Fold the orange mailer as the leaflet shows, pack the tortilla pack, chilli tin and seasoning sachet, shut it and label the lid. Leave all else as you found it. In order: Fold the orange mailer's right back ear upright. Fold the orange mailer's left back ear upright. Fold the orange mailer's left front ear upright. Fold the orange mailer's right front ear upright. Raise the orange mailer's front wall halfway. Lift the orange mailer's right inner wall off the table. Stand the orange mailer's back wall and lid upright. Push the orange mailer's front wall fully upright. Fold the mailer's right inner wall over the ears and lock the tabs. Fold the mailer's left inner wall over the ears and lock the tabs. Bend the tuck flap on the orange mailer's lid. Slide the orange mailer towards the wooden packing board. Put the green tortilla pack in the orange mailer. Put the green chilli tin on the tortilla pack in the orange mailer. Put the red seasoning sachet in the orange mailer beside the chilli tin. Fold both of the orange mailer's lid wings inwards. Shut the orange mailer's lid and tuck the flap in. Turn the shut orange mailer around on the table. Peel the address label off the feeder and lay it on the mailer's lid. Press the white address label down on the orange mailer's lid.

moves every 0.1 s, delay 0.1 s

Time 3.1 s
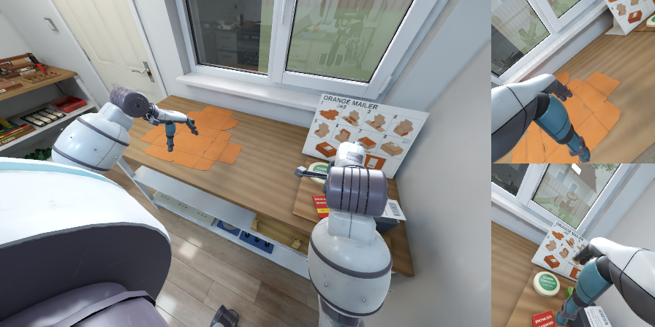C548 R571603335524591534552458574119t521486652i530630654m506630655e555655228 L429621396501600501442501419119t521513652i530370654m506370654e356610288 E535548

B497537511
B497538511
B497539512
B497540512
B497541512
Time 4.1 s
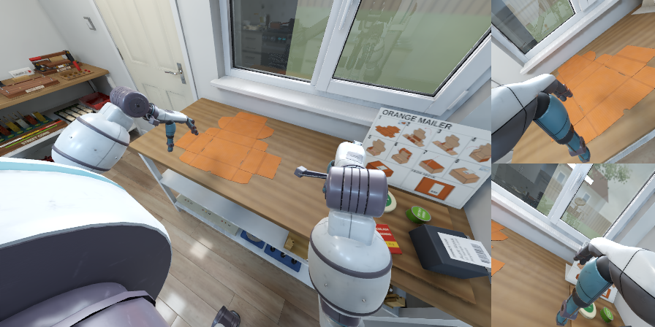C548 R571603335524591534552458574119t521486652i530630654m506630655e555655228 L429621396501600501442501419119t521513652i530370654m506370654e356610288 E535548

B497543513
B497544513
B497544512
B497543512
B497542513
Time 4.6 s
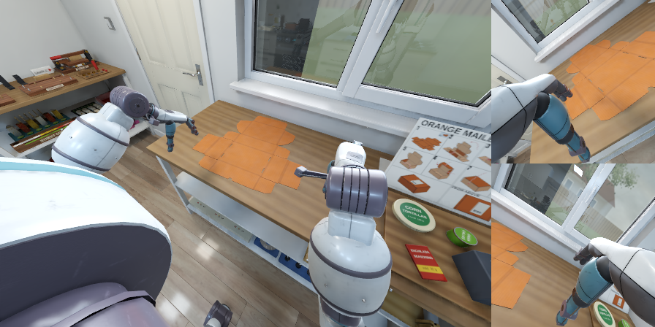C548 R571603335524591534552458574119t521486652i530630654m506630654e555655227 L429621395501600500442501419119t521513652i530370654m506370654e356610288 E535548

B496542513
B497542512
B497541512
B497540512
B497538512
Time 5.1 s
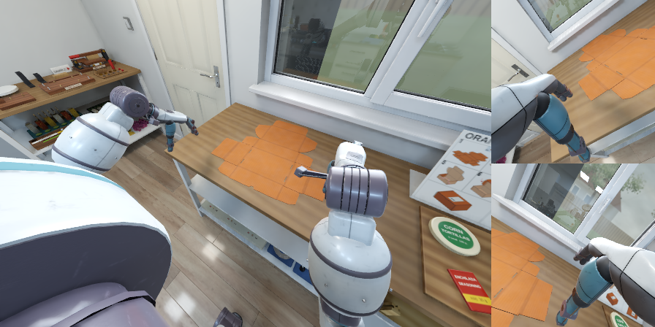C548 R571603335524591534552458574119t521486652i530630654m506630655e555655227 L429621395501600500442501419119t521513652i530370654m506370654e356610287 E535548

B497537511
B497536511
B498535510
B498534510
B498533509
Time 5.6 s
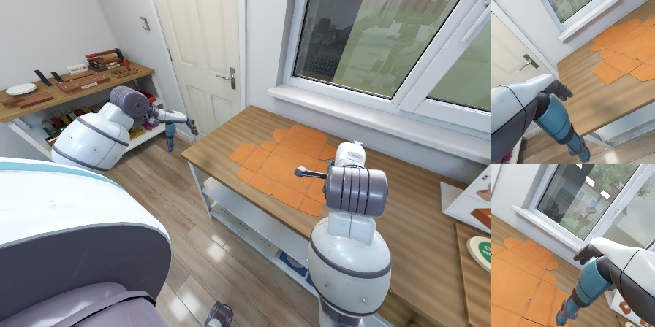C548 R571603335524591534552458574119t521486652i530630654m506630655e557655226 L429621395501600500442501419119t521513652i530370654m506370654e358610287 E535548

B498531509
B498529509
B498527508
B498525507
B498523507
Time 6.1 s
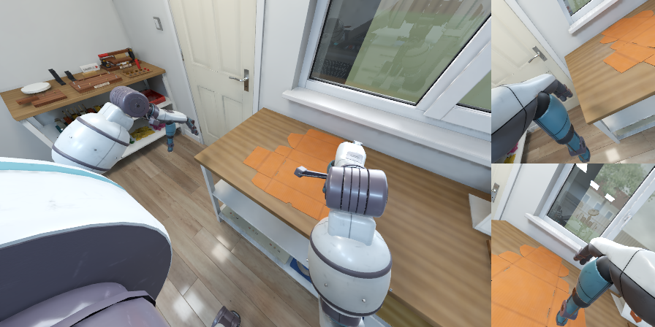C548 R571603335524591534552458574119t521486652i530630654m506630655e555655227 L429621396501600500442501419119t521513652i530370654m506370654e356610288 E535548

B499521507
B499519506
B499517505
B499515504
B499513503
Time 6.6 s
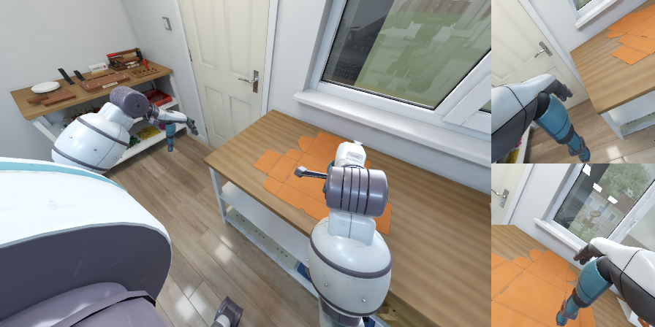C548 R571603335524591534552458574119t521486652i530630654m506630655e556655227 L429621395501600500442501419119t521513652i530370654m506370654e357610287 E535548

B499510503
B499508503
B500506502
hold
hold
